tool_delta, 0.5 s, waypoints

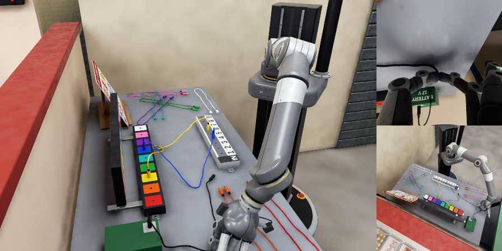R 63 715 571, -49 86 -16, 8 -14 -99, 0, tips 0 -12 158, 30 110 169, 0 7 160, -30 110 169. Base. Camera 1535, -1 48 88, 100 1 0

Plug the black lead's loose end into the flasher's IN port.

R477543495496502495500t500508496i500489507m500486492r500489506
